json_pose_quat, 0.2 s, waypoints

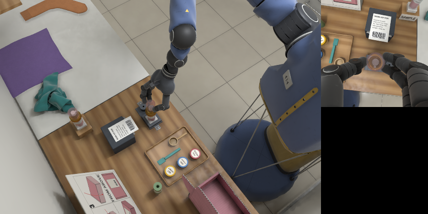R 670 -148 169, 43 19 -88, 43 -90 2, 31, tips 0 -26 176, 15 27 177, -15 26 178. Base. Camera 753 412 1301, -9 -43 -90, -97 22 -1
{"arm": {"position": [0.670, -0.148, 0.169], "rotation": [0.045, -0.946, -0.216, -0.238], "gripper": 0.031, "thumb": [0.000, -0.026, 0.176], "index": [0.015, 0.027, 0.177], "middle": [-0.015, 0.026, 0.178]}, "base": [0.000, 0.000, 0.000]}

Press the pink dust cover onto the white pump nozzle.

{"arm": {"position": [0.670, -0.149, 0.154], "rotation": [0.045, -0.946, -0.215, -0.239], "gripper": 0.016, "thumb": [0.000, 0.000, 0.165], "index": [0.015, 0.007, 0.171], "middle": [-0.015, 0.004, 0.170]}}
